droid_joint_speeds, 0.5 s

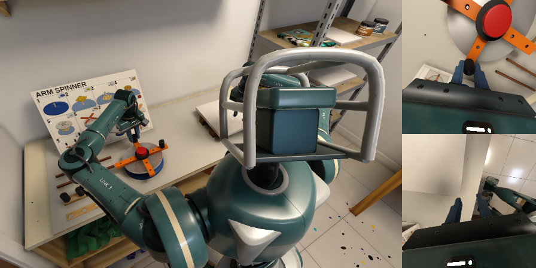R joints 95 61 -77 116 -79 105 125, 390 -257 189, -1 0 -100, -92 -38 1, 34. L joints 89 29 -87 71 -92 92 -122, 566 175 93, 0 1 -100, -27 96 1, 23. Torso joints 343. Base. Camera -115 267 771, 59 -38 -71, -50 -87 5

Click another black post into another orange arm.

[0.00, -0.01, 0.00, -0.01, 0.00, 0.00, 0.00, 0.69, -0.03, -0.05, -0.01, -0.12, 0.03, 0.02, -0.06, 0.87, 0.000, 0.000, 0.000, 0.000]
